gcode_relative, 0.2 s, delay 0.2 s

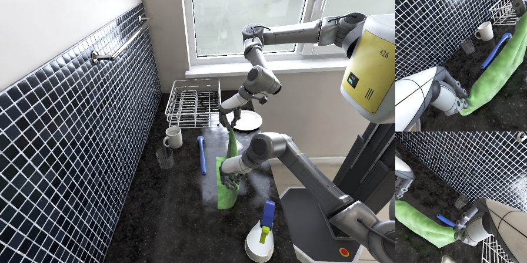R 589 0 1074, 1 1 -100, 99 11 1, 0, tips 17 41 135, 26 54 136, 6 54 137, -11 51 132. L 589 224 992, -8 2 -100, -98 17 8, 0, tips 17 -39 135, 26 -54 136, 5 -54 136, -11 -52 131. Camera 650 690 1633, 9 -76 -64, -100 -5 -8

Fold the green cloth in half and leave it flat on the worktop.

T1 G91 G1 X-27.6 Y0.1 Z-24.9 A-0.2 B0.8 C-0.4 S0.0
T2 G91 G1 X-27.6 Y-0.4 Z-24.9 A0.3 B1.5 C-0.4 S0.0
